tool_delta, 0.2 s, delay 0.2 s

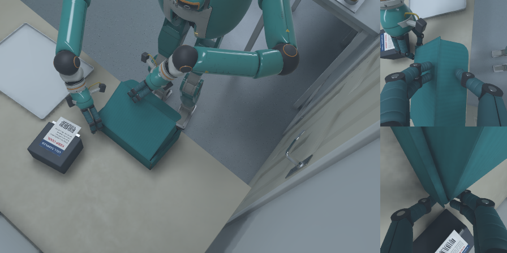R -145 1067 484, 31 84 -45, 49 -54 -68, 21, tips 0 -20 146, 12 18 147, -12 18 146. L -1 954 564, -49 87 3, 57 30 77, 41, tips 0 29 145, 12 -28 147, -12 -28 146. Base. Camera 1963, 15 89 42, 99 -17 0

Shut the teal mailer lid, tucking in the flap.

R499499500500500500501t500500500i500500500m500500500 L492498520531501514500t500500500i500500500m500500500 B500500500
